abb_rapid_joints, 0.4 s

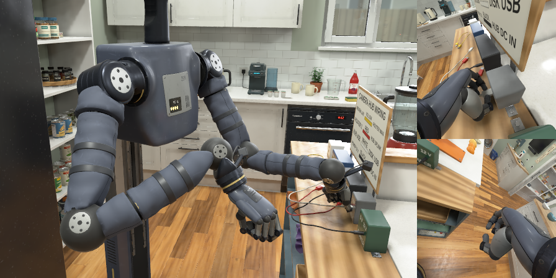R joints 21 38 -40 130 16 -92 51, 449 -165 139, 0 0 -100, 100 0 0, 4, tips 18 33 106, 18 61 108, 6 43 74, -10 40 66, -22 39 59. L joints 26 4 -15 75 -33 -103 125, 574 310 35, 36 16 -92, 39 -92 0, 4, tips 18 -33 107, 18 -59 109, 7 -45 63, -10 -44 56, -22 -42 51. Torso joints 874. Base. Camera 705 -844 607, -48 83 -30, 86 50 1
T_ROB_R: MoveAbsJ [21.3,37.7,-39.5,129.7,16.2,-92.3,51.3], vmax, fine, tool0;
T_ROB_R: g_MoveTo 3.9;
T_ROB_R: Set_thumb [17.6,33.2,106.1];
T_ROB_R: Set_index [18.3,60.9,107.5];
T_ROB_R: Set_middle [6.2,43.3,74.1];
T_ROB_R: Set_ring [-9.7,40.5,65.6];
T_ROB_R: Set_little [-21.6,39.4,59.5];
T_ROB_L: MoveAbsJ [26.0,4.4,-14.8,74.9,-33.2,-102.6,125.4], vmax, fine, tool0;
T_ROB_L: g_MoveTo 4.0;
T_ROB_L: Set_thumb [17.7,-33.3,106.7];
T_ROB_L: Set_index [18.0,-59.5,109.0];
T_ROB_L: Set_middle [6.6,-45.0,62.7];
T_ROB_L: Set_ring [-10.2,-43.5,55.7];
T_ROB_L: Set_little [-21.9,-41.8,50.8];
Set_torso [873.6];
Set_base [0.0,0.0,0.0];

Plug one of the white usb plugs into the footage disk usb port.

T_ROB_R: MoveAbsJ [21.2,37.8,-39.5,130.0,16.2,-92.3,51.4], vmax, fine, tool0;
T_ROB_R: g_MoveTo 3.8;
T_ROB_R: Set_thumb [18.1,32.9,106.1];
T_ROB_R: Set_index [17.8,61.3,108.1];
T_ROB_R: Set_middle [6.2,43.3,74.0];
T_ROB_R: Set_ring [-9.7,40.5,65.7];
T_ROB_R: Set_little [-21.4,39.2,59.0];
T_ROB_L: MoveAbsJ [24.6,4.5,-14.8,77.5,-33.7,-103.5,125.1], vmax, fine, tool0;
T_ROB_L: g_MoveTo 0.0;
T_ROB_L: Set_thumb [21.4,-59.1,88.7];
T_ROB_L: Set_index [24.0,-35.2,89.8];
T_ROB_L: Set_middle [6.6,-45.0,62.8];
T_ROB_L: Set_ring [-10.5,-43.6,54.8];
T_ROB_L: Set_little [-21.4,-41.7,50.9];
Set_base [0.3,0.0,0.0];
